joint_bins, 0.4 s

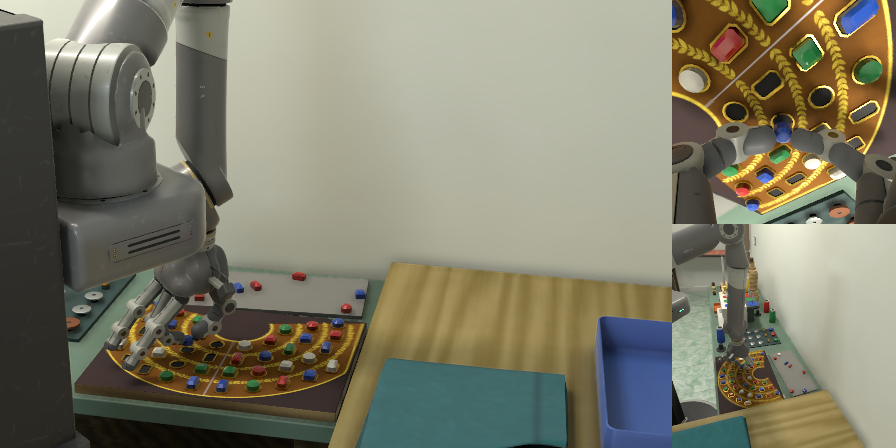R joints -34 59 0 127 -35 -14 -99, 343 232 42, -3 14 -99, -99 10 4, 13, tips 0 -20 158, 30 118 162, 0 16 160, -30 118 162. Torso joints 900. Base. Camera -590 -1088 892, 64 67 -37, 73 -68 2

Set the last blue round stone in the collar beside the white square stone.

126 135 126 124 130 124 129 16 128 128 128 128 128 128 128 128 128 128 128 128 128 128 128 128
